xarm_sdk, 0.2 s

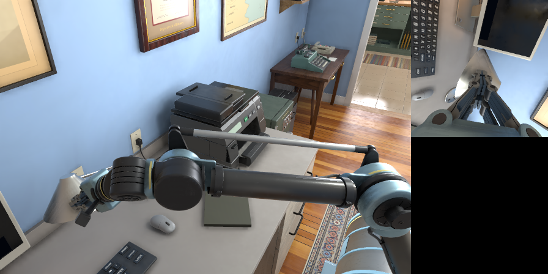R 679 -853 407, 1 -79 -61, 2 -61 79, 0. Camera 1002 -269 961, -72 -45 -53, -52 85 -1
arm.set_servo_cartesian([678.9, -853.3, 407.0, 127.6, 0.3, 1.2])
arm.set_gripper_position(0)

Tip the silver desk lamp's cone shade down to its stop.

arm.set_servo_cartesian([680.8, -850.0, 382.0, 128.0, 0.3, 1.3])
